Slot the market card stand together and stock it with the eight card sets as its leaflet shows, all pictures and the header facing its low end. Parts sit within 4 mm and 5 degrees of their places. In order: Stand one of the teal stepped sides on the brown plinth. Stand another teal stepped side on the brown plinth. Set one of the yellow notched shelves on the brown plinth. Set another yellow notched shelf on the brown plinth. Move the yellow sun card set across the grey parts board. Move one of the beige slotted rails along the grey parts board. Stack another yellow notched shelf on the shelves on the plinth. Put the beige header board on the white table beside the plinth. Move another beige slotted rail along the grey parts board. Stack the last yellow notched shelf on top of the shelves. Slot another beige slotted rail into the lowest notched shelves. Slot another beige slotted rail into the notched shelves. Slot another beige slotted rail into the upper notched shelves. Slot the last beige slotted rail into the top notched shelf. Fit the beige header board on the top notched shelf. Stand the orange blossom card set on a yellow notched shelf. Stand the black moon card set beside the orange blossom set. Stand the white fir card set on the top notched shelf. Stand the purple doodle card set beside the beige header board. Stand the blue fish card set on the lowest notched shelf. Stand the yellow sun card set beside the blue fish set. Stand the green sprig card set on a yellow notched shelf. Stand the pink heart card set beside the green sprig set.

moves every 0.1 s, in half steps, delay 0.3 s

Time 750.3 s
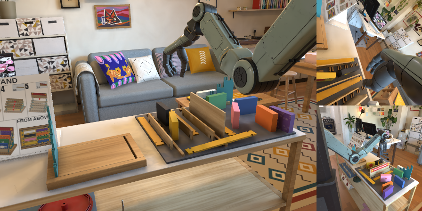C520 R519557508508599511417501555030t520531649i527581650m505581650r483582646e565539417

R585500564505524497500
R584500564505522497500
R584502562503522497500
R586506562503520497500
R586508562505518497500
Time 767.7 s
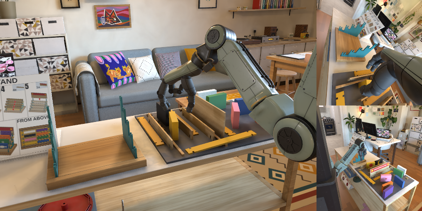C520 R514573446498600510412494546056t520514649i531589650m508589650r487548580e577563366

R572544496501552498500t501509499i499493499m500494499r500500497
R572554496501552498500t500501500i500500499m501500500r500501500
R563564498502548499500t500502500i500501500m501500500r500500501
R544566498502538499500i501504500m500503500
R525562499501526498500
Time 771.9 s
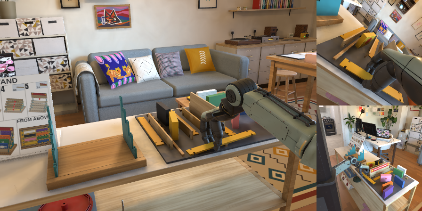C520 R542608445505600506466496594026t520529649i531574650m509575650r487549572e591563338

R500468500
R500458500
R500460500499500498500m499493497r500502499
R500468500
R499482502
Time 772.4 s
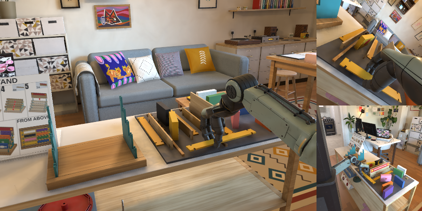C520 R542602445505600506466496594026t520529649i531574650m509575650r487550568e591563339

hold
R500500500
hold
R496498499
R478494491
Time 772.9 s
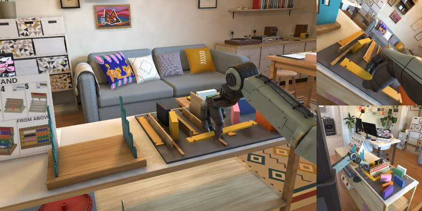C520 R542596445506600506466497594026t520529649i531574650m508575650r487552567e590563340

R456490481
R435484466499500502500
R420480452
R417476441
R418474437499500502500
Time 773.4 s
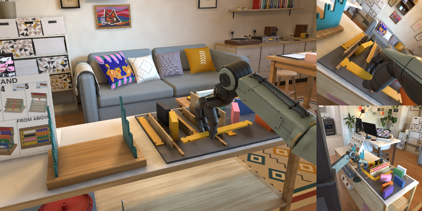C520 R535595442506600506466497594026t520529649i531574650m508575650r487552567e590563342

R418476437
R415478442497500503500
R408478452
R403478461
R398478470
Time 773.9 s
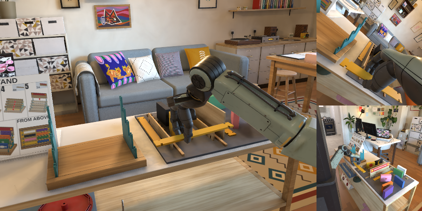C520 R509587423504600506467495594026t520529649i531574650m508575650r487552567e588564350

R395480480497500503500
R395482488
R396484493
R395484497
R394486498
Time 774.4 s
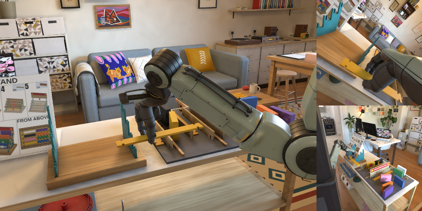C520 R481582416503600505467496594026t520529649i531574650m508575650r487552567e566562359

R393488496499500504500
R395492495
R407496492
R417504491
R436514490
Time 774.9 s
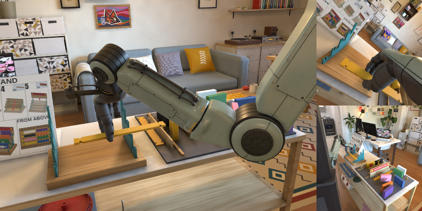C520 R451579415503600504468497595026t520529649i531574650m508575650r487552567e541554364

R459524492
R478530496
R494530500
R499520502
hold
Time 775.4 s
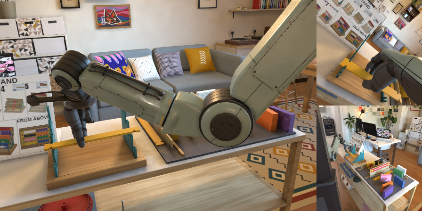C520 R435583412502600504468497595026t520529649i531574650m508575650r487552567e530548364

hold
hold
R502504501
R504510501502500501500
R503510505
R498508508
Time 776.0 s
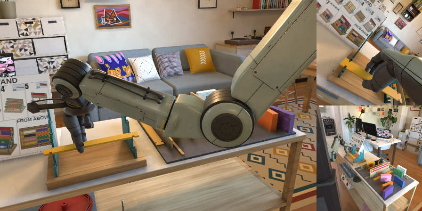C520 R435586412501600504467496594026t520529649i531574650m508575650r487552567e531548364

R498504508
R498504506
R501506504
R501508502
R504508501
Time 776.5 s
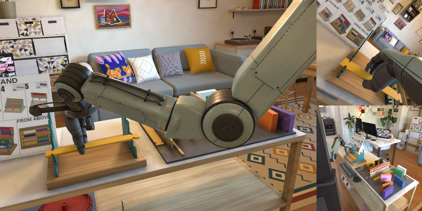C520 R435588414501600505467495594026t520529649i531574650m508575650r487552567e531548365

R504508501
R501506502
R501506502
R499508502
R498510499
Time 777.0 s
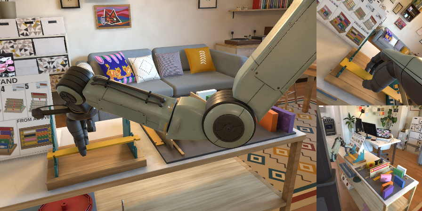C520 R436591415501600505467495594026t520529649i531574650m508575650r487552567e532549365

R496508501
R496508501
hold
hold
hold
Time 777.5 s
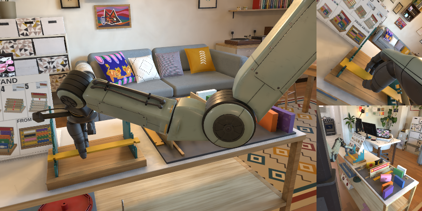C520 R435593415501600505467496594026t520529649i531574650m508575650r487552567e531549365

R500502500
R500506500501500498500
R500510500
R500510500
R500510500
R501510498
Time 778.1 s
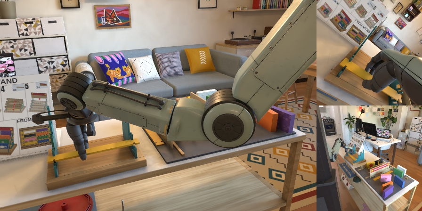C520 R435594415502600505467496594026t520529649i531574650m508575650r487552567e531548365

R501512498
R501514498
R501514498
R501512498
R500510500
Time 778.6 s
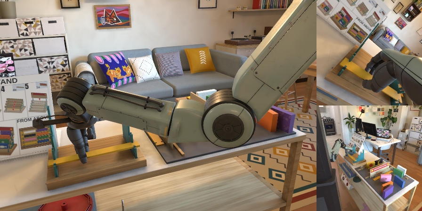C520 R435598415502600505467496594026t520529649i531574650m508575650r487552567e531549365

R500508500
R500504500
hold
hold
Rt501507499i500497499m500497499
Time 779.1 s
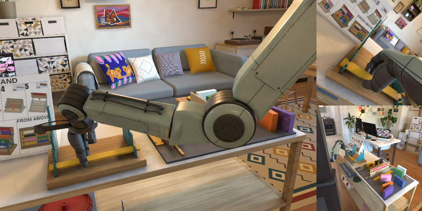C520 R435601415502600505467496594026t519529649i531574650m508575650r487552567e532549364

Rt499500500i500499500m500499500
Rt500499500i500501500m500501500
hold
Rt500499500i500501500m500501500
Ri500501500m500501500
Rt500495500i500506500m500506500r500500501
Ri500510500m500509500r500498505
Rt500497500r500499506
Rt500501500r500499506
Rt500502500r500499506
Rt500503500r500498505
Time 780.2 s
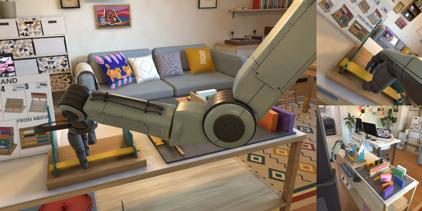C520 R435601414502600505467496594042t519523649i531584650m508585650r487551572e532549364

R500490500r500498504
R500472500t500502500
R500458500
R500454500r500500501
R500466500
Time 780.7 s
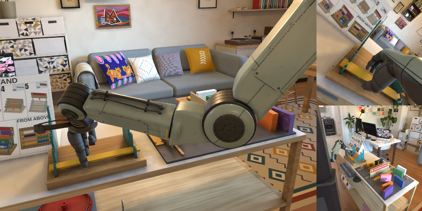C520 R435598415502600506467495594040t519526649i531585650m508586650r487548579e532549365

R500486500
hold
R500500500
hold
B502500496
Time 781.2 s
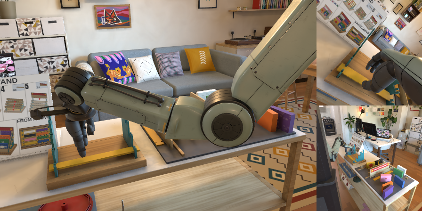C520 R435591415502600505467496594040t519527649i531585650m508586650r487548580e531548365

B506500485
B512500470
R499504502 B517499458
R499504504 B520499453
B519499455
B516499461
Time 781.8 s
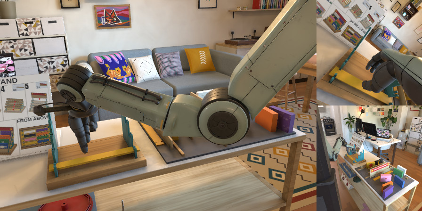C520 R436590425502600506474495596040t519527649i531585650m508586650r487548580e527548371

B512500472
B505500488
R499498496
hold
hold
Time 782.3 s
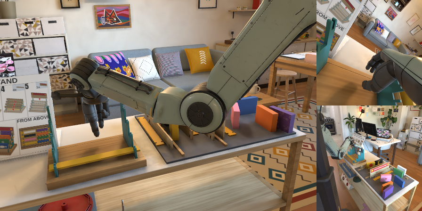C520 R439591450503600505487496599040t519527649i531586650m508586650r487548580e523548381

hold
hold
hold
hold
R501476502t500499500i500501500m500501500
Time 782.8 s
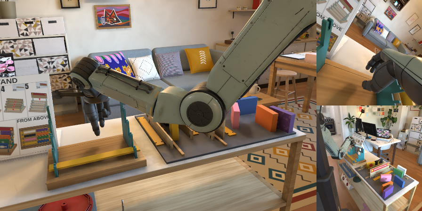C520 R439591449503600505487496599040t519527649i531586650m508586650r487548580e523548381

R504450509498498499500t500496500i500504500m500504500
R509430528t500495500i500505500m500505500
R518424547498498499500
R526434568496496499500
R534452583494494498500
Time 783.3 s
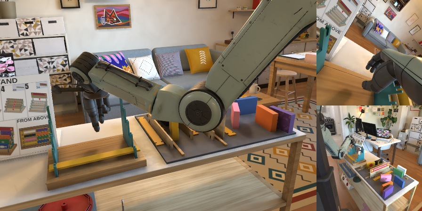C520 R440583451503600504486496599044t519524649i531588650m508588650r487548580e522547383

R537468594
R541482597496496501500
R543494596496494501500
R547502595496494499500
R550508592496494499500
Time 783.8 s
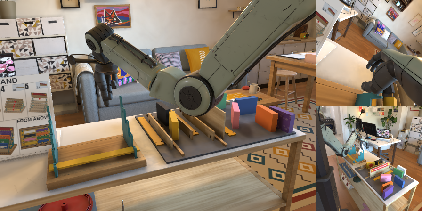C520 R449569472504600501483500599050t519522649i531591650m508591650r487548580e521541397

R555510589498494501500
R563512583498494501500
R569512576496494501500
R577514570496494501500
R584516564496494501500
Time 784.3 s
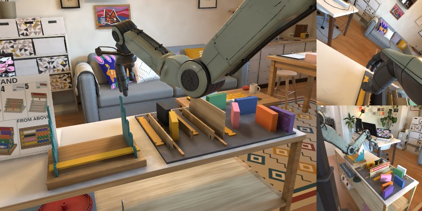C520 R463571498504600496477505597050t519522649i531591650m508591650r487548580e527536411

R588518555496494501500
R590522549496496501500
R589530547496496501500
R587536546498496499500
R577548543498496499500
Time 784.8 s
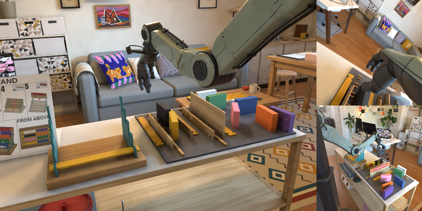C520 R486575516505599491471510595050t519522649i531591650m508591650r487548580e539534421

R564558537498496501500
R542560527
R523556515500498500500
R508548507
R501538502
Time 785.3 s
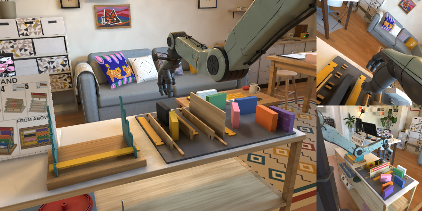C520 R507589528504599487467514593050t519522649i531591650m508591650r487548580e548532428

R500520500
R501506498
hold
hold
R498518501
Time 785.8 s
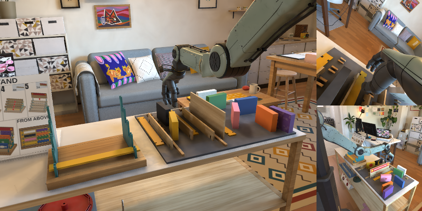C520 R509599529505599487466514593050t519522649i531591650m508591650r487548580e548531429

R498536501499500502500
R498534499
R501522498
R503512490500500500500
R507504483
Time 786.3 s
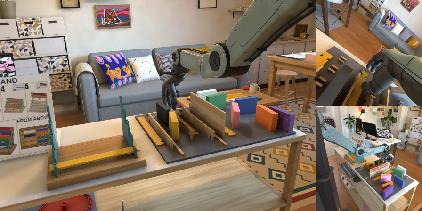C520 R508604529504599487466514593050t519522649i531591650m508591650r487548580e548530430

R510500474
R513500462
R515502456
R515502454
R518502453
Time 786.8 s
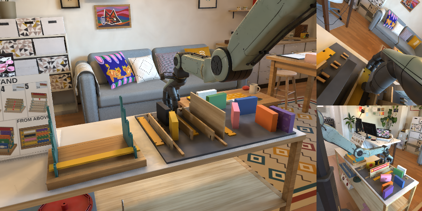C520 R510606525504599487466513593050t519522649i531591650m508591650r487548580e550537423

R518502453
R516502453m500500499
R516502453
R515500454
R517500455
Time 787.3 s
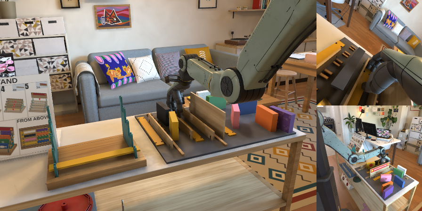C520 R515606512504599488466513593050t519522649i531591650m508591650r487548580e555548410

R517502455
R517502455m500500501
R516502453
R516502453
R515502454i499500500
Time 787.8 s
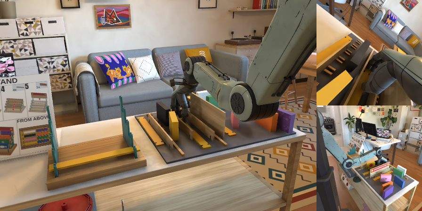C520 R519606499504599488466513593050t519521649i531591650m508591649r487548580e559555398

R517502455
R517502455
R516502453
R516502453i501500500
R515502456
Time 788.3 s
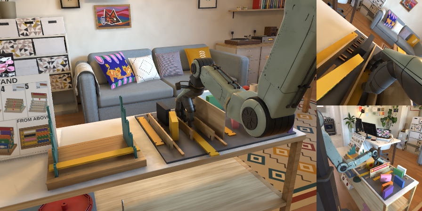C520 R524606487504599488466513593050t519521649i530591650m508591650r487548580e563560385

R513502464m500500499
R510500472
R507492483
R502480492
R499468502m500500501
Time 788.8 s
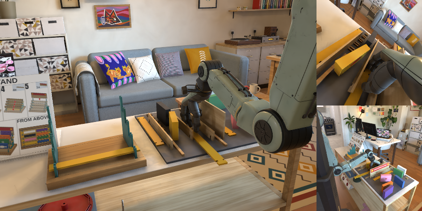C520 R528606475504599487466513593050t519521649i531591650m508591650r487548580e567563375

R498462506
R499476504
hold
hold
hold
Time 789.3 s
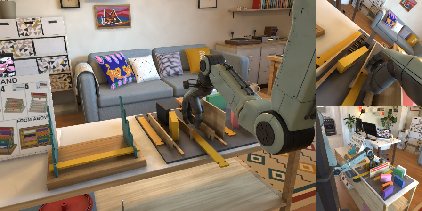C520 R529599474504599487466513593050t519521649i531591650m508591650r487548580e566562377

R500492500e500492500
R500478500e500478500
R500464500e500464500
R500454500e499458502
R500446500e499458504
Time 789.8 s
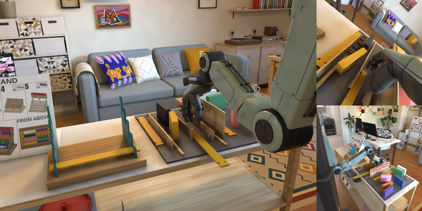C520 R529596474504599487466514593050t519521649i531591650m508591650r487548580e566560377

R500452500e499460502
R500460500e500460500
R500460500e500460500
R500460500e500460500
R500462500e500460500
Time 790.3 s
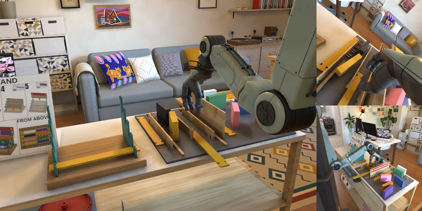C520 R529583474504599487466514593050t519521649i531591650m508591650r487548580e566548377

R500464500e501460498
R500460500e500460500
R500462500e501460498
R500474500e501462496
R501490498e501478496
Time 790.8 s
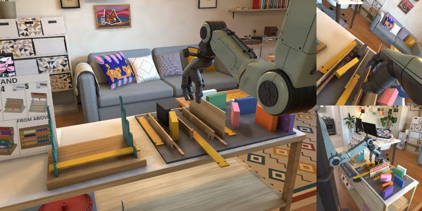C520 R529572474504599487466514593050t519521649i531591650m508591650r487548580e566537377

hold
R498500499
hold
R500498500
hold
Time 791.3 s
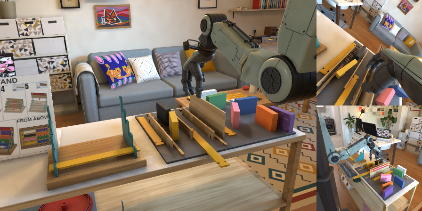C520 R528569474504599487466514593050t519521649i531591650m508591650r487548580e566532377

Rt500497500i499504501m500496498
Rt500487501i496515502m498480487
Rt500479501i494524501m498467466
Rt500472499i491526498m500470454
Rt500479498m501483461
Rt500487497i497510497m501494478
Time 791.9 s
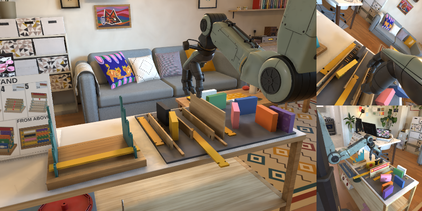C520 R528569474504599487466514593059t519509650i527606652m507569634r487548580e566532377

Ri498504499m501497491
Rm500500494
R501500498500502500500t500505501i498499500m500501495
R505508483502514499500t500509501i499495501
R511518464503528497500t500512501i499492501
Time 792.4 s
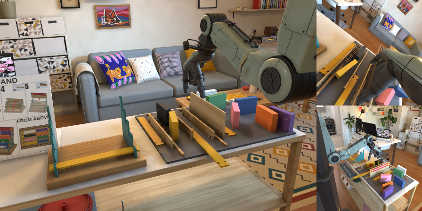C520 R528569474504599487466514593081t519487647i520625648m508552593r487548580e566532377

R512522451505540497500t500512500i500490501
R513522450506550495500t500511500i500490500
R514522452506554493500t500510500i500490500
R512522458506554495500t500509497i500490500
R509522463506554495500t501510490i500490496
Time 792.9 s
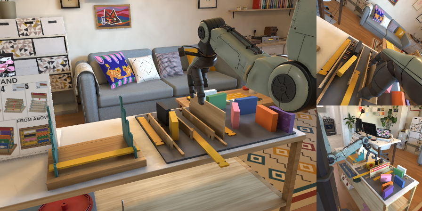C520 R531573465503599489496511599060t519504648i519613650m508553590r487548580e569534365

R509522463506554495500t502512483i500489491
R510526465505554497500i502490486
R509528469503554497500t501506490i502491485
R506532473502554499500t501506496i502491490
R505538476504554499500t501506497i499501502
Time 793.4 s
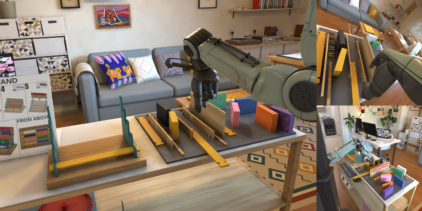C520 R534579454501600494547504588033t521521633i520594640m508553590r487548580e572534359

R506544479502554499500t500498499i500502499
R505546483502552499500t500499500i500499498
R502550486504550499500t500500501i501497496
R501554490502546501500t500503500i500496499
R501548496502532501500t500501499i500498499
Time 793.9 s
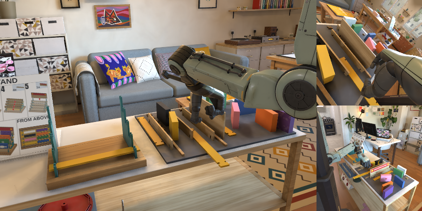C520 R536591447500600498585500553027t522524629i522589631m508553590r487548580e568534363

R501540498500516500500t500504499i500496499m500500498r500500498
R501524498t500499500i500499500m500499500r499500500
Rt500501500i500498500m500500499r500500499
Rt500499500i500501500m500500501r500500501
Ri500501500
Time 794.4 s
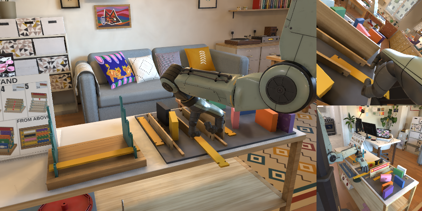C520 R536603446500600500596500529021t522528628i523584630m508553589r486548579e563533368

hold
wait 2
R500514500
R500530500
R500534500
R500532500
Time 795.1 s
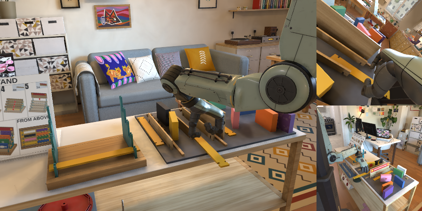C520 R536603446500600500596500530022t522527628i523585630m508553589r486548580e563533368

R501526498
R501518498
R500510500
hold
hold
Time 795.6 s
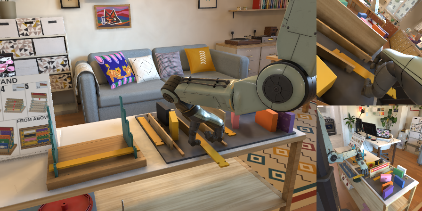C520 R536611446500600500596500530022t522527628i523585630m508553589r486548580e562533369

Rt500501500i500499500
Rt500505500i500496500
hold
Ri500496500
Ri500496500
Rt500501500i500496500
